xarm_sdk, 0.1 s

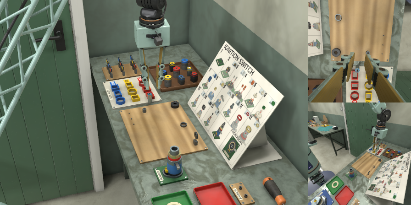R 630 634 135, -1 -2 -100, -99 11 1, 30. Base. Camera 267 -676 938, 23 80 -55, 96 -28 -2
arm.set_servo_cartesian([630.5, 633.5, 135.2, 179.4, -1.2, -96.4])
arm.set_gripper_position(143)
base.move(0.0, 0.0, 0.0)

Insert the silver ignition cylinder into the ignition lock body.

arm.set_servo_cartesian([635.4, 680.6, 107.9, 179.8, 0.3, -96.4])
